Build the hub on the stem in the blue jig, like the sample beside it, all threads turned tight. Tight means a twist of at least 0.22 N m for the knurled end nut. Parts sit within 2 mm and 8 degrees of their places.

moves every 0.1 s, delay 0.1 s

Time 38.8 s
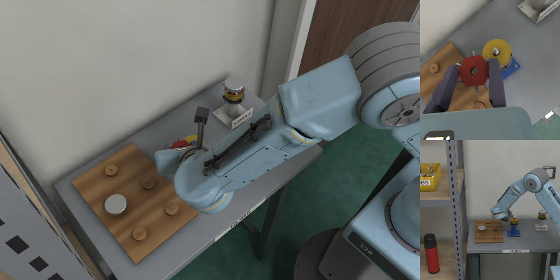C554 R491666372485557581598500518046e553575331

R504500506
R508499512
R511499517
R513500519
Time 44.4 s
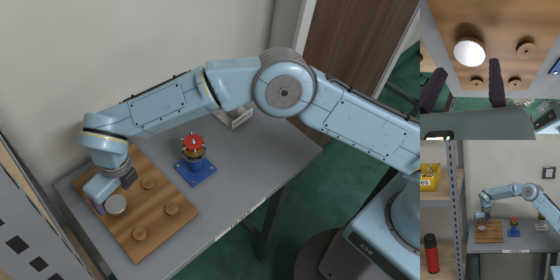C554 R452688356500600500558500582065e529611364

R497516499
R498511499
R499506499
hold
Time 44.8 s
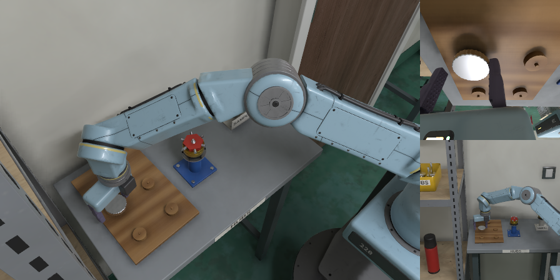C554 R451695355500600500558500582065e527616363

hold
R500499500500500500460
R500500500500500500460
R500500500500500500460
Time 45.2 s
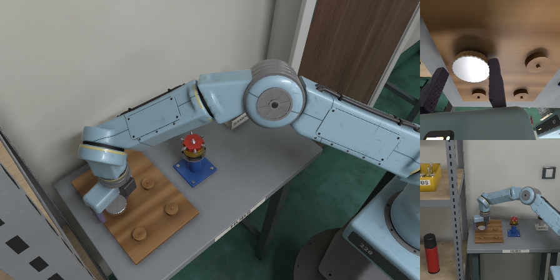C554 R451696355500600500558500582059e527616363

R500500500500500500460
R500500500500500500490
R500500500500500500490
R500500500500500500490
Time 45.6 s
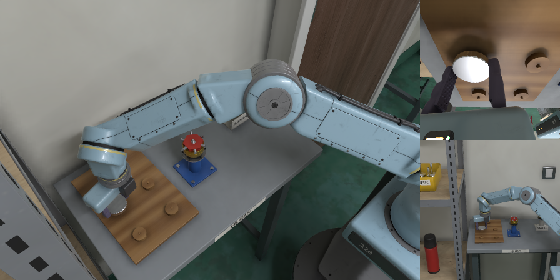C554 R451696355500600500558500582048e527616363

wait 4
R501491500
R502482501
R508476504
R515476508e515476513
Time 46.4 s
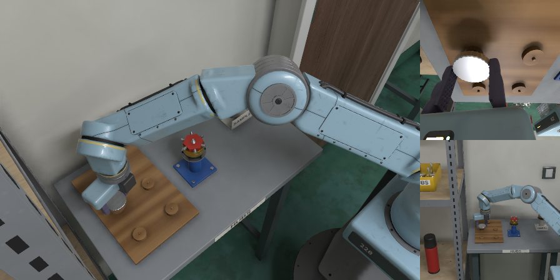C554 R452691355500600500558500582048e528614363

R526474514
R534475518
R538475520
R540475521
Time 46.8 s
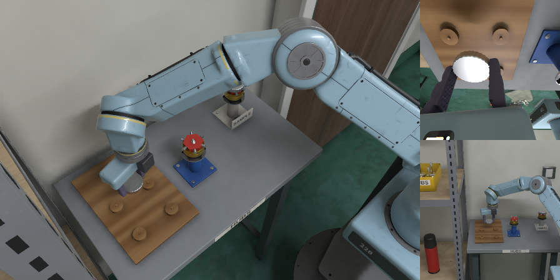C554 R464680362500600500558500582048e537600370

R541476522
R542479522
R542482522
R541485522
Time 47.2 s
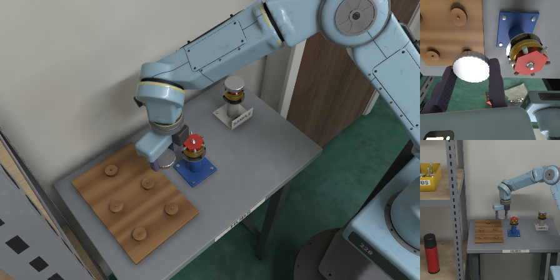C554 R482670372500600500558500582048e553584377

R536491519
R530496516
R520499511
R513500507
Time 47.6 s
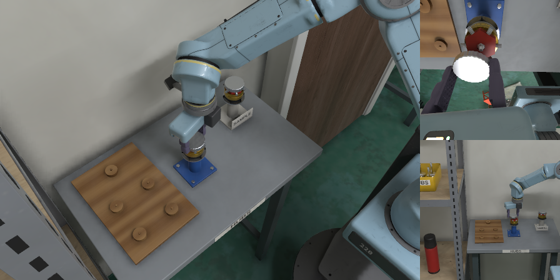C554 R497666379500600500558500582048e566575380

R506500504
R502500501
hold
hold
R495501503
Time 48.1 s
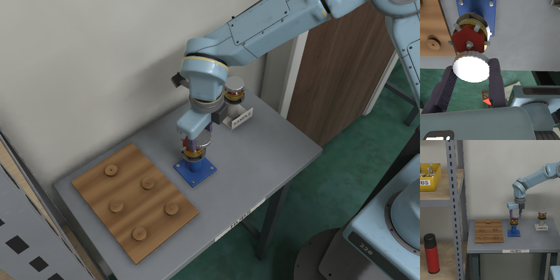C554 R499666381500600500558500582048e569573381

R491503506
R490503506
R492502505
R495504503
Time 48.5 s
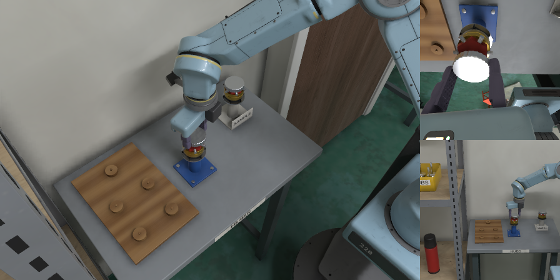C554 R496667383500600500558500582048e567575382

R498506501
R500505500
R500505500
R500505500
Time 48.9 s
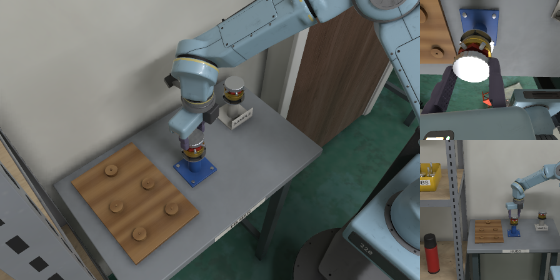C554 R495670383500600500558500582048e565577382

R500505500
hold
hold
R502501499500510500500
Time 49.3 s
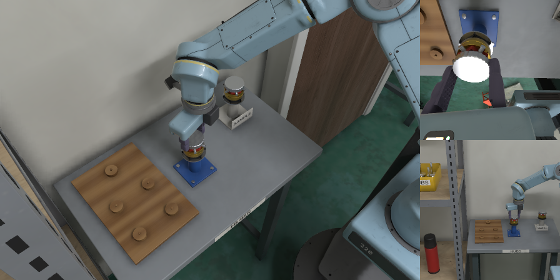C554 R495671383500600500558500582048e565577383

R503501497500521500500
R505501495500534500500
R505501492500545500500e501493486
R504501490500551500500e499493483
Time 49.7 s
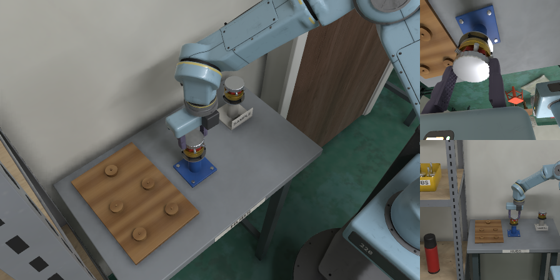C554 R496671382500600500585500553048e565576380

R502501489500553500500e497493481
R500501488500553500500
R498501488500553500500
R496501489500554500500
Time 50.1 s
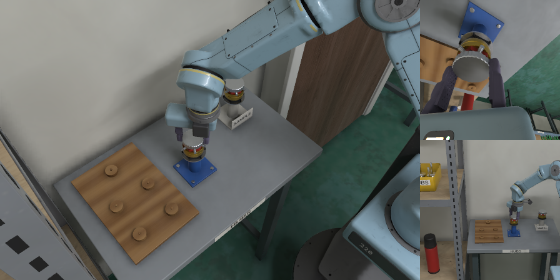C554 R497671377500600500597500476048e564573372

R494500490499553500500
R491500492499553500500
R489501493500555500500
R488501495500556500500
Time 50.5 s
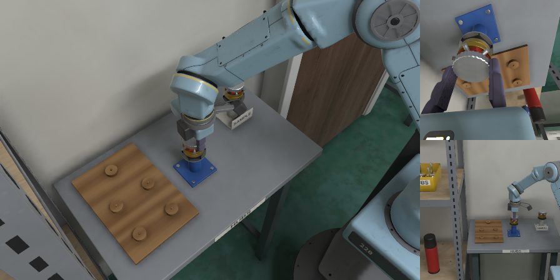C554 R494671373500600500548500413048e560572363

R488500497499556501500
R488500500499556501500
R488500502499556500500
R488500505499557500500
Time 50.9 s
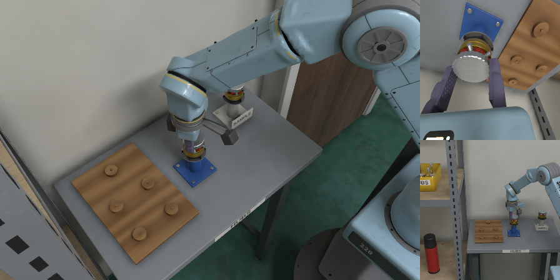C554 R490671373500600500466500406048e556574355

R490500507500557500500
R492500508500556501500
R494500510500555501500e492507491
R496500511499556501500
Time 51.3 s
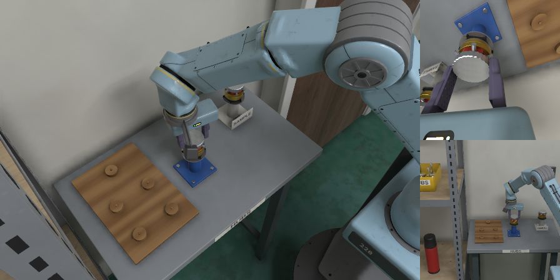C554 R486671376500600500407500464048e551577348

R499500511499556501500
R501500511500557500500
R503500510500556500500
R506500509500556500500
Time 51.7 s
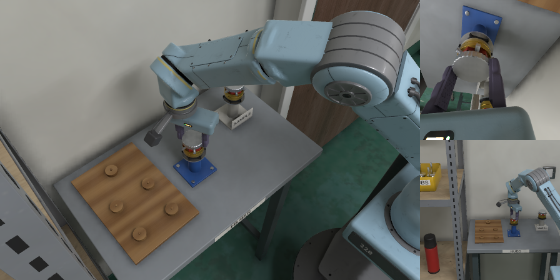C554 R486671381501600500412501547048e547581343

R508500508500556501500
R510500506500557500500
R511500503500556500500
R511500500499556500500
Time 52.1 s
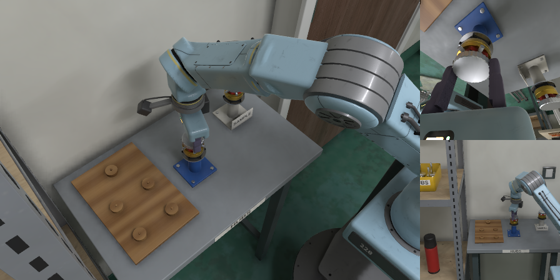C554 R490671384500600500477500597048e545583336

R512500498499557500500
R510500495499554500500e496508478
R509500493499551500500e495509478
R507500493499543500500e496509481
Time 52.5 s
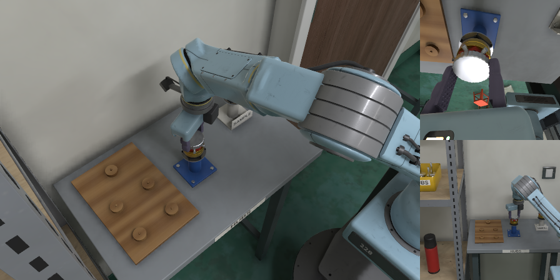C554 R495671384500600501557499582048e543587326

R504500494499530500500
R502500496499517500500
hold
hold
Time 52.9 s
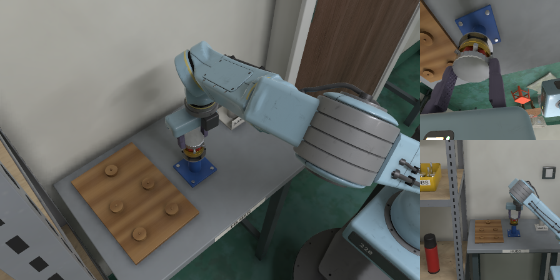C554 R497671382500600501584499554048e541590320

R500500498499500501512
hold
R499500499499499500500
R499501500
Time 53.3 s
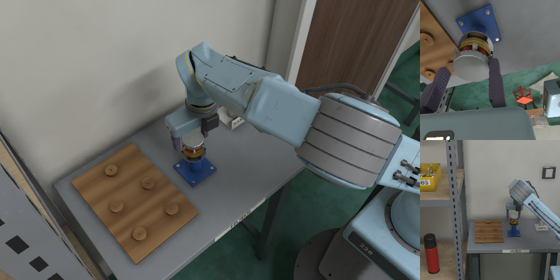C554 R497671382500600501585500553060e541590319

hold
R500501502500492500500
R500501505500483500500
R498500508500470500500
